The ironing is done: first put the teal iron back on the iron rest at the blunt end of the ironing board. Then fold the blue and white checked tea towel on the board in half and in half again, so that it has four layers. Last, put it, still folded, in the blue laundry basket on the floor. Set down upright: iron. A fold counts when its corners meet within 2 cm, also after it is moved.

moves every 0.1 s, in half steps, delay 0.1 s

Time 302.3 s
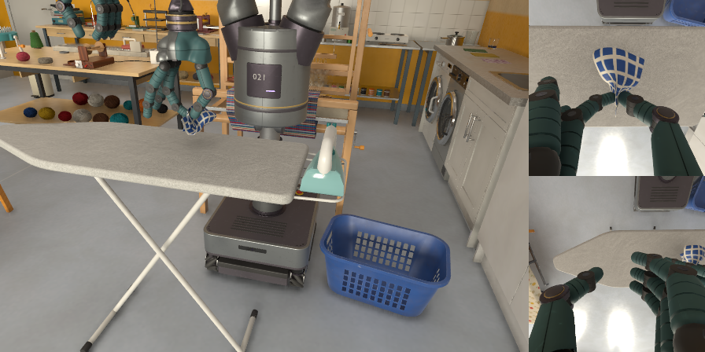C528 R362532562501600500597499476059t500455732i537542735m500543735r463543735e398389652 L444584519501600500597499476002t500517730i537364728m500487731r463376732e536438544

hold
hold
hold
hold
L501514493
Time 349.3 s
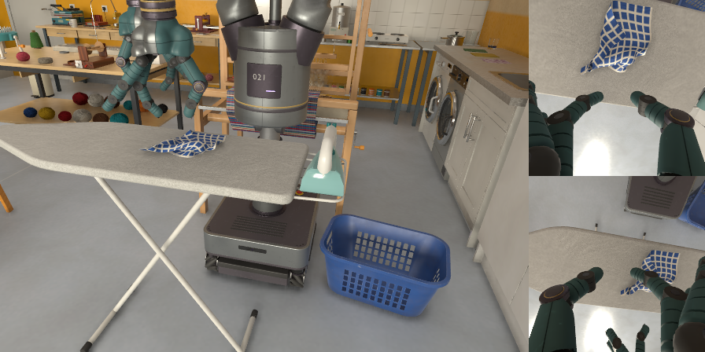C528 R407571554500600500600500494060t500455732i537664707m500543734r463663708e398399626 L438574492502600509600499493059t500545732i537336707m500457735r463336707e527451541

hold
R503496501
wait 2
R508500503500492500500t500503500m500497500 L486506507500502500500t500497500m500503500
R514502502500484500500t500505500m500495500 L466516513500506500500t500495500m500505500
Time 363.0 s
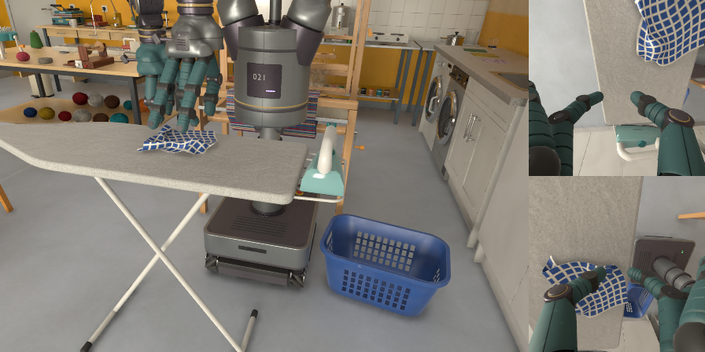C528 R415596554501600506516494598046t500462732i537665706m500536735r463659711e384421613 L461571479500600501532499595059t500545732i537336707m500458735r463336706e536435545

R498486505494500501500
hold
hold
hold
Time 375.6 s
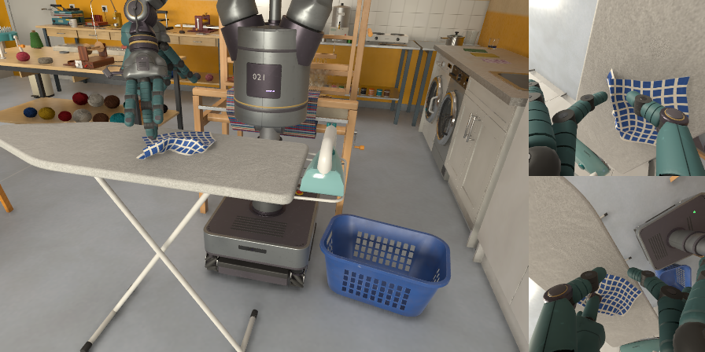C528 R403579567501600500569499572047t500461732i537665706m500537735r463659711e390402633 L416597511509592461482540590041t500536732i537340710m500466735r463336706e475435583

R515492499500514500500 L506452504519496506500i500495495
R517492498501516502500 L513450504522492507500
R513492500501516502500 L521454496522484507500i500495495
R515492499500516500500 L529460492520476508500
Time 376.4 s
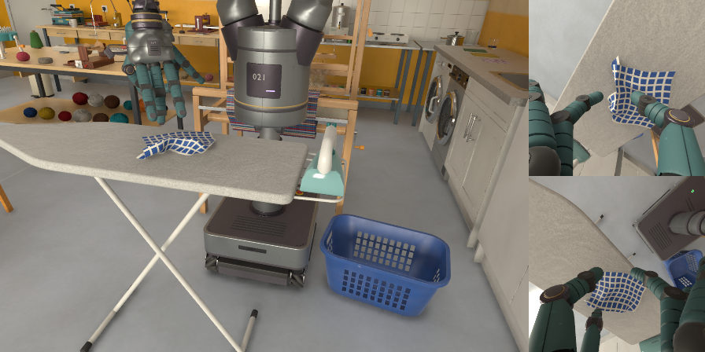C528 R408577566500600500584500555060t500455732i537665706m500543735r463659711e393400631 L424583509506599485453516587060t500546732i537339710m500457735r463336706e496428568

R517494494500516500500 L545478479511462508500
R519496493500516500500 L547478482512464505500
R520496492500516500500 L546478481512464505500e543506469
R520496492500516500500 L544480482510464506500
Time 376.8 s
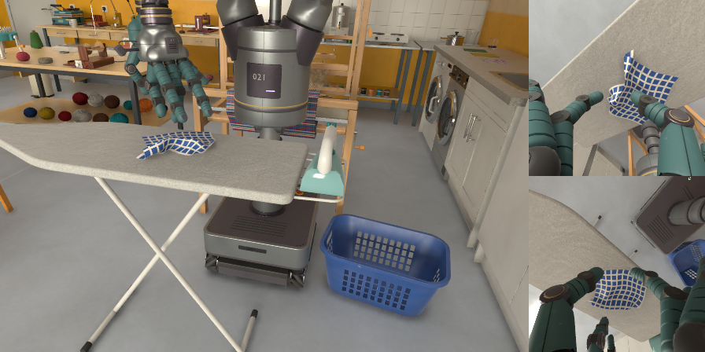C528 R411577564500600500589500545060t500455732i537665706m500543735r463659711e395400629 L433579505504600493431507572060t500546732i537339710m500457735r463336706e504426563

R520498490500516500500 L543484482510464506500
R521498489500514500500 L538484487507464505500
R522500486500514500500 L528492492506462503500
R526500484500514500500 L521498496504462503500
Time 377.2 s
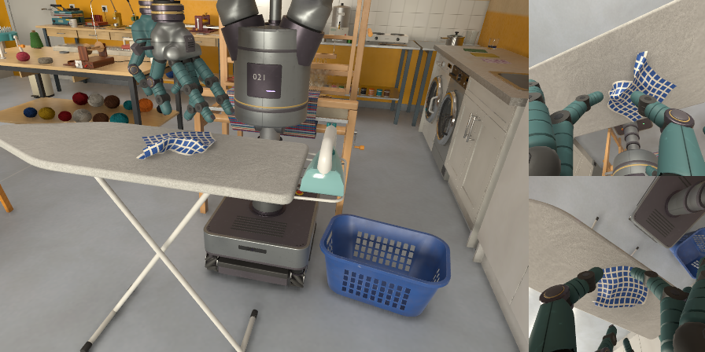C528 R414577562500600500593500536060t500455732i537665706m500543735r463659711e397400627 L440577502501600499416501555060t500546732i537339710m500457735r463336706e510425561

R525500483500516500500 L513502500503462501500
R525500483500516500500 L510504502500462500500
R525500483500516500500 L508504503499462498500
R525502483500514500500 L508506503499464498500
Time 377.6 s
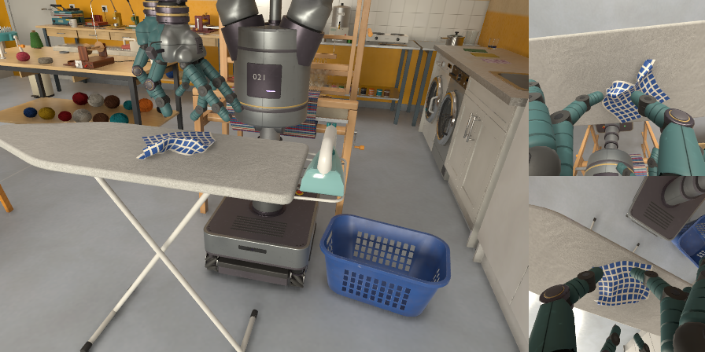C528 R419578558500600501597500523060t500455732i537665706m500543735r463659711e399401621 L442579502500600501404500526060t500546732i537339710m500457735r463336706e509425562

R525502483500514500500 L508504503497464499500
R524500485498512501500 L506506504497462499500
R516498492498508501500 L506504504498464501500e488506502
R508496498 L506504504500468500500
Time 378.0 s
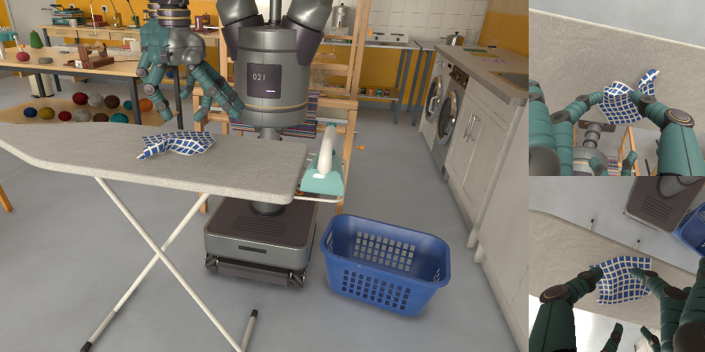C528 R423579555500600501599500515060t500455732i537665706m500543735r463659711e402402617 L443580502500600500400500500060t500546732i537339710m500457735r463336706e506424564

L508502503500474500500
L504502503500482500500
hold
L504498503499498498500
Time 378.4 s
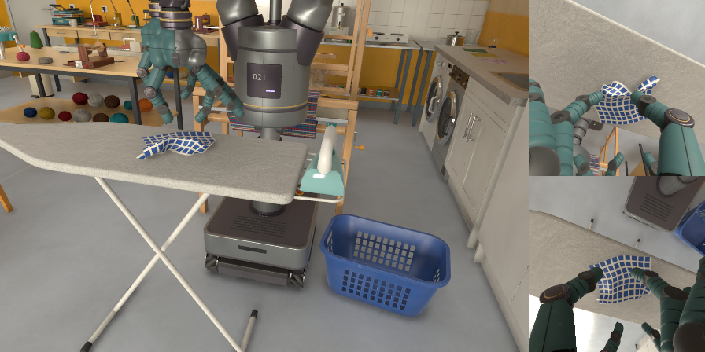C528 R423579555500600500599500515060t500455732i537665706m500543735r463659711e402402617 L443581502500600501401500486060t500546732i537339710m500457735r463336706e505424564

hold
hold
L503496501
R505502497 L497496499
R509516486500498500500 L482496491501504502500
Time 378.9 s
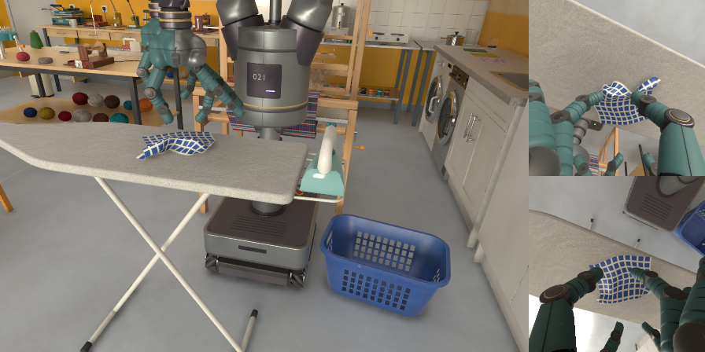C528 R423579555500600500599500515060t500455732i537665706m500543735r463659711e402402617 L443581502501600500401501486060t500546732i537339710m500457735r463336706e504424564

R512532476500494500500 L470496486501508502500
R514546466500492500500 L467498483500510500500
R517548462500492500500 L473498487498510501500
R518548461498494501500 L484496495
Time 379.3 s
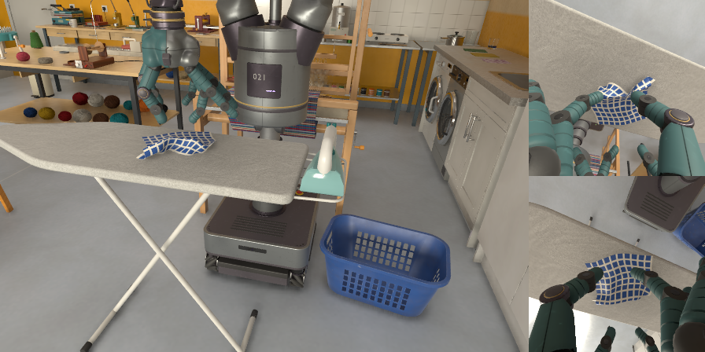C528 R425585550500600501598499518060t500455732i537665706m500543735r463659711e401407610 L438581500500600501400501490060t500546732i537339710m500457735r463336706e502428563

R520542465498494501500e498548449 L497494499
R518536473496494502500
R512524480
R506510490496498500500
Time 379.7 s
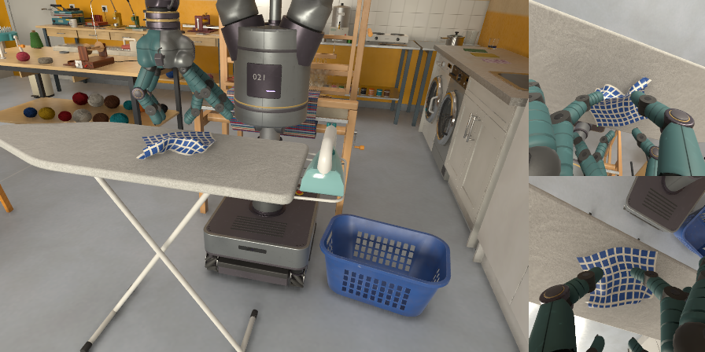C528 R428594543500600502597499522060t500455732i537665706m500543735r463659711e402416600 L436582499500600500400500493060t500546732i537339710m500457735r463336706e501429563

hold
hold
hold
R502514499500496500500
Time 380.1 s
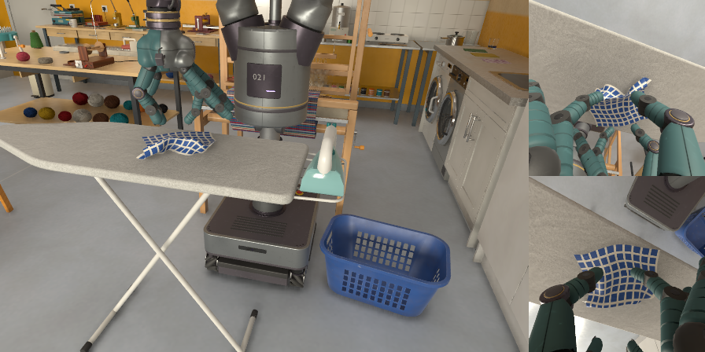C528 R428596542500600500597500523060t500455732i537665706m500543735r463659711e402417599 L436581499500600500400500493060t500546732i537339710m500457735r463336706e502429563

R503532496500492500500
R502542499500492500500
R502536499
R503528501498498501500
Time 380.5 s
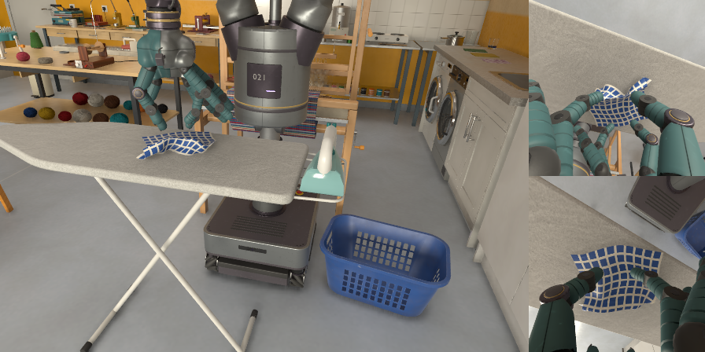C528 R428603541501600501596499527060t500455732i537665706m500543735r463659711e402422594 L436582499500600500400500493060t500546732i537339710m500457735r463336706e502429563

R503522501
R504512503
hold
hold
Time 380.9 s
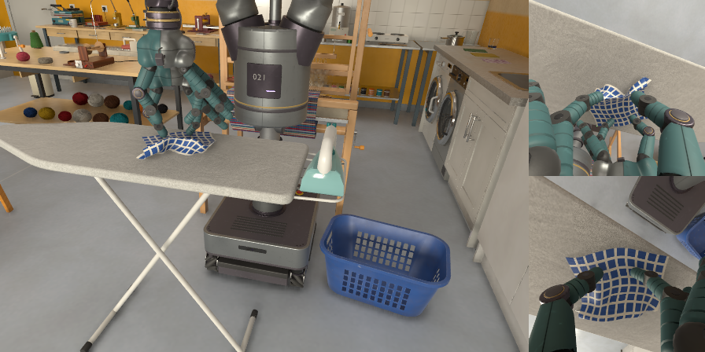C528 R428607541500600500596500528060t500455732i537665706m500543735r463659711e403424592 L436581499500600500400500493060t500546732i537339710m500457735r463336706e502429563

hold
hold
R503498501
R503500501
hold
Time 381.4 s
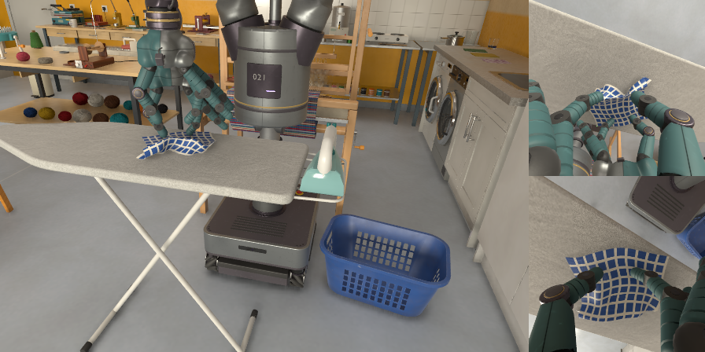C528 R428607541500600500596500528060t500455732i537665706m500543735r463659711e403424592 L436581499500600500400500493060t500546732i537339710m500457735r463336706e502429563

R501500502
hold
hold
R504498503
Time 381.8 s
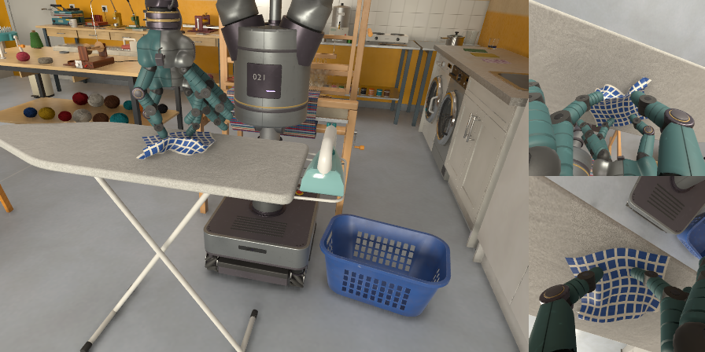C528 R428608541500600500596500528060t500455732i537665706m500543735r463659711e403425591 L436581499500600500400500493060t500546732i537339710m500457735r463336706e502429563

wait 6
R503500501
hold
Rt500499500m500500499
hold
hold
hold
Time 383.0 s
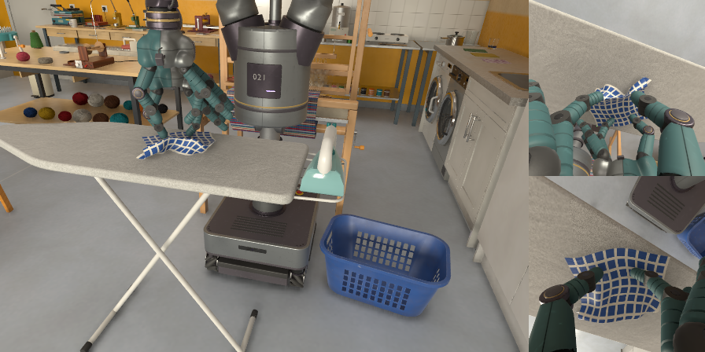C528 R428608541500600500596500528059t500455732i537665706m500543734r463659711e403425591 L436581499500600500400500493060t500546732i537339710m500457735r463336706e502429563

Rm500500501
R504498503501498502500
R504498503499498503500
R504500503499500503500
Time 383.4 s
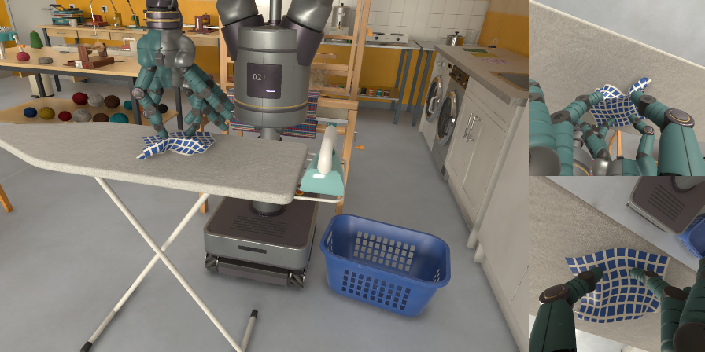C528 R429608541499600500596501529059t500455732i537665706m500542734r463659711e404424591 L436581499500600500400500493060t500546732i537339710m500457735r463336706e502429563

hold
R501498502
Rm500502501
hold
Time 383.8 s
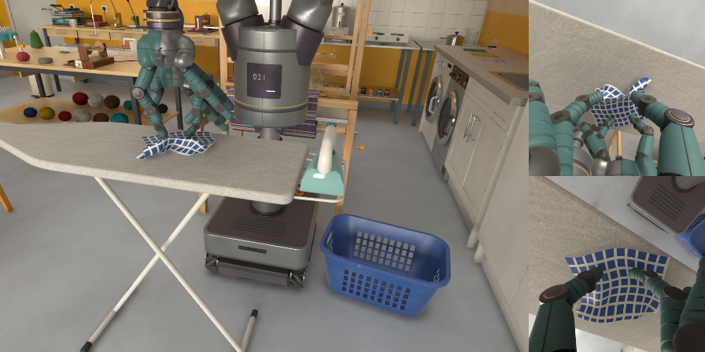C528 R429608541499600500596501528059t500454732i537665706m500542734r463659711e404424591 L436581499500600500400500493060t500546732i537339710m500457735r463336706e501429563

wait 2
R501500502500500500500
R501500502501500497500
R501498502
R501498502500500500500m500502500
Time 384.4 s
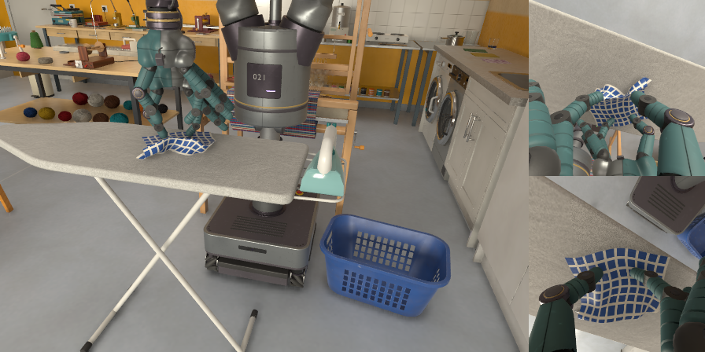C528 R428608541500600500596500528059t500455732i537665706m500542735r463659711e403425591 L436581499500600500400500493060t500546732i537339710m500457735r463336706e502429563

hold
R504498503
hold
hold
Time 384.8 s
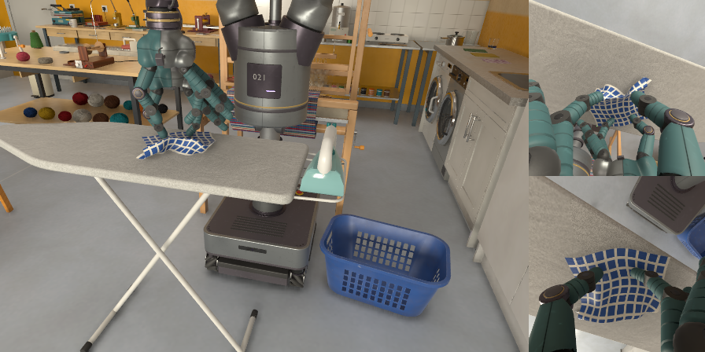C528 R428608541500600500596500528060t500455732i537665706m500543734r463659711e403425591 L436581499500600500400500493060t500546732i537339710m500457735r463336706e502429563

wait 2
R502498504
R499498512500504500500
R495498521500508500500
R491498527500510500500
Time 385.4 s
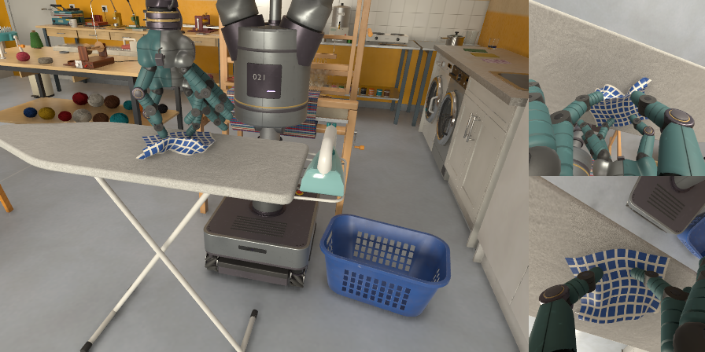C528 R428608542500600500596500526060t500455732i537665706m500543734r463659711e403424591 L436581499500600500400500493060t500546732i537339710m500457735r463336706e502429563

R491498527500510500500
R491498527500510500500m500500501
R493498526500510500500
R492498529501510502500m500499500
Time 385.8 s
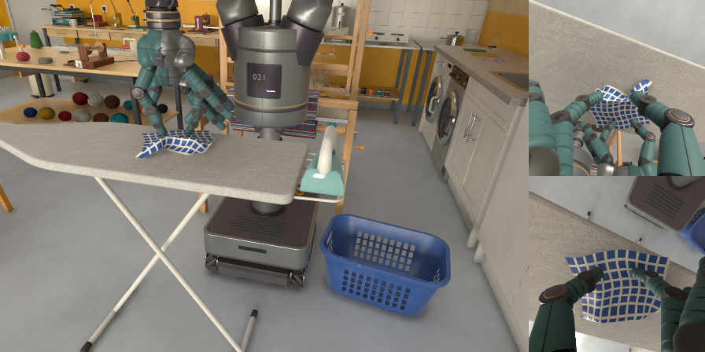C528 R426608547500600499598500520061t500455732i537665706m500544735r463659711e404422593 L436581499500600500400500493060t500546732i537339710m500457735r463336706e502429563

R491500530503510501500m500499500
R491500527503510501500
R491498527501510502500m500499500
R491498527501508502500
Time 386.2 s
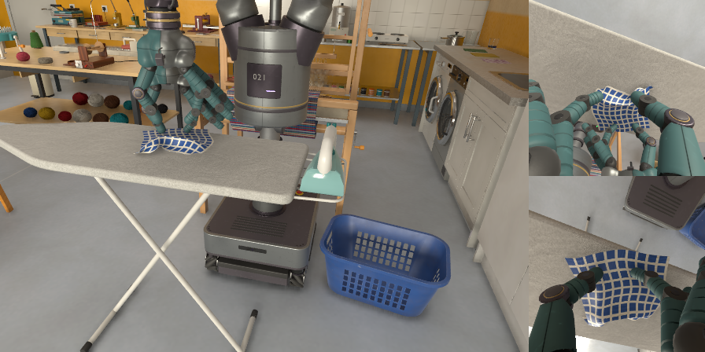C528 R424608552500600500599500512060t500455732i537665706m500543735r463659711e404420594 L436581499500600500400500493060t500546732i537339710m500457735r463336706e502429563

R493498526500508500500
R496498518
hold
R503498501501500502500
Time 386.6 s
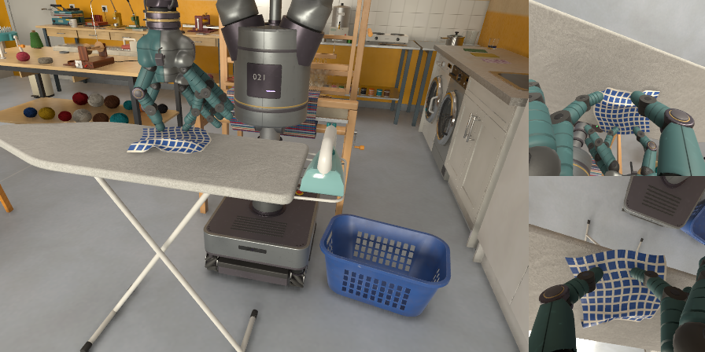C528 R422608556500600499600500508060t500455732i537665706m500543735r463659711e404418596 L436581499500600500400500493060t500546732i537339710m500457735r463336706e502429563

hold
hold
Rt500501500
L497500511
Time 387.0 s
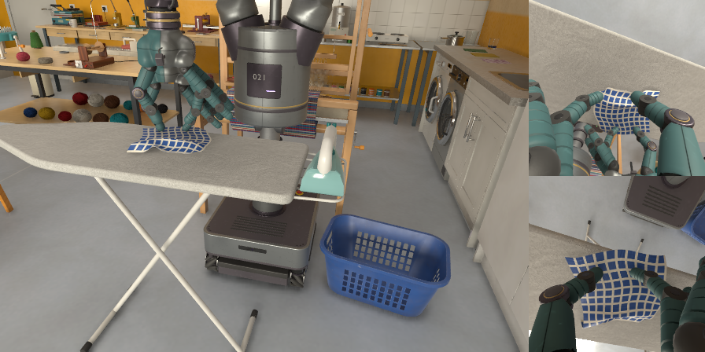C528 R422608556500600500600500508060t500454732i537665706m500542735r463659711e405418595 L436581499500600500400500493060t500546732i537339710m500457735r463336706e502429563

L487508527
L476516541500502500500
L470520551
Rt500499500 L469520554500504500500
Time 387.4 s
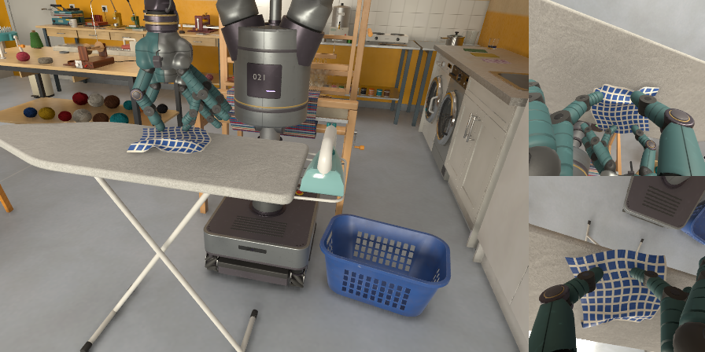C528 R422608556500600500600500508059t500455732i537665706m500543735r463659711e405418595 L432585505500600500400500493060t500546732i537339710m500457735r463336706e498429565

Rt500499500 L470522556500504500500
L475524551e475514508
L481526546500502500500e479516504
Rm500501500 L488524538
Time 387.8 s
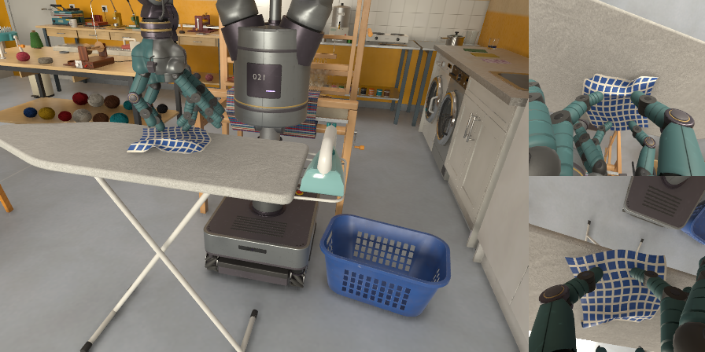C528 R422608556500600500600500508060t500454732i537665706m500542735r463659711e405418595 L427589514500600500400500495060t500546732i537339710m500457735r463336706e494430568

L496524531
Rt500501500 L500518522
hold
hold
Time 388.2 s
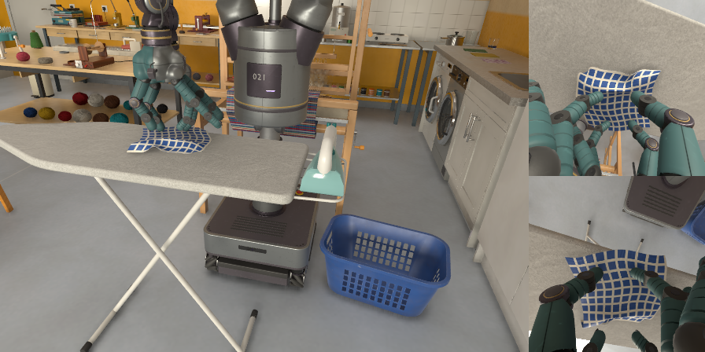C528 R422608556500600500600500508060t500455732i537665706m500543735r463659711e405418595 L425594520500600500400500496060t500546732i537339710m500457735r463336706e491431570

L503496501
Rt500499500
hold
hold
L498516501500502500500
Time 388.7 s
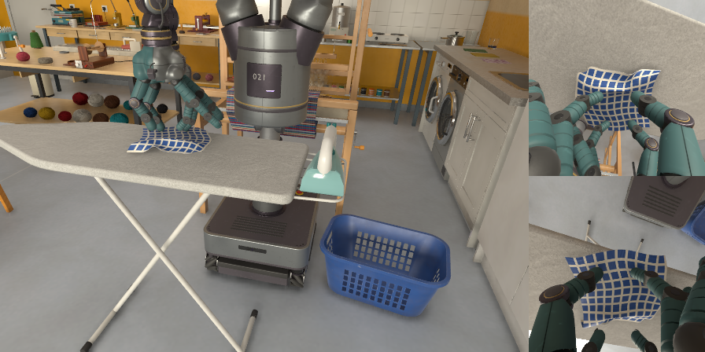C528 R422608556500600500600500508060t500455732i537665706m500543735r463659711e405418595 L425594520500600500400500496060t500546732i537339710m500457735r463336706e491431569

L496536502
L495550503500502500500
L496544502498502501500
L499536503
